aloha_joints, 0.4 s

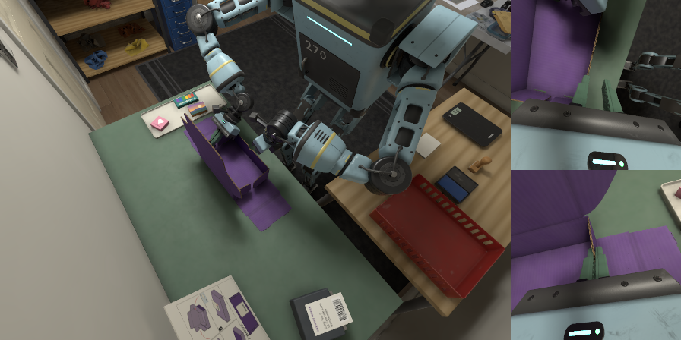R joints 97 30 -120 108 8 -75 116, 525 -145 48, 77 -5 -63, -7 -100 0, 2. L joints 85 31 -82 110 70 -72 -15, 415 28 109, 0 -35 -94, -100 3 -1, 25. Torso joints 443. Base. Camera 789 378 857, -35 -34 -87, -75 66 4
[1.484, 0.532, -1.429, 1.923, 1.230, -1.259, -0.259, 0.22, 1.690, 0.517, -2.099, 1.893, 0.148, -1.301, 2.023, 0.02, 0.443, 0.000, 0.000, 0.000]

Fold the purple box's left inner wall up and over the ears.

[1.369, 0.752, -1.348, 2.115, 1.020, -1.214, 0.231, 0.00, 1.683, 0.522, -2.102, 1.885, 0.146, -1.284, 2.025, 0.00, 0.443, 0.000, 0.000, 0.000]
